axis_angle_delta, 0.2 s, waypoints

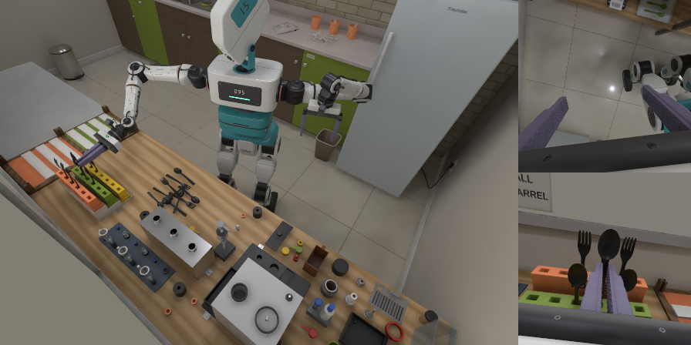R 581 -579 191, 90 -39 -20, -40 -92 0, 8. L 199 380 264, 0 0 -100, 0 -100 0, 128. Base. Camera 1148 314 1016, -65 -13 -75, -24 97 4

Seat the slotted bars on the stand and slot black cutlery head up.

right position: -0.1 0.0 -1.0; rotation: -0.05 -0.66 0.75 0.7; gripper: 0.0
left position: 0.0 0.0 0.0
base: 0.0 0.0 0.0
